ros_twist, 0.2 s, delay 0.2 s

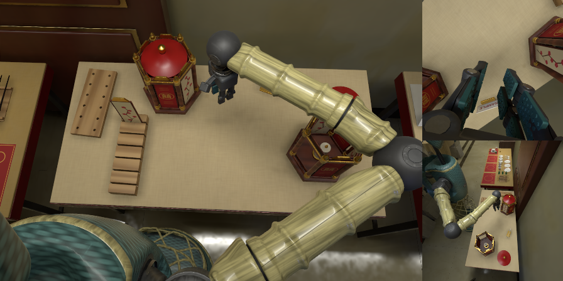R 652 -183 318, 1 0 -100, 77 64 0, 28. Base. Camera 156 -255 1252, 33 8 -94, 19 -98 -1

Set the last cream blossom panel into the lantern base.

twist: {linear: {x: -0.034, y: 0.268, z: 0.001}, angular: {x: 0.01, y: 0.01, z: -0.46}}
gripper: {position: 0.028}
cmd_vel: {linear: {x: 0.000, y: 0.000}, angular: {z: 0.00}}
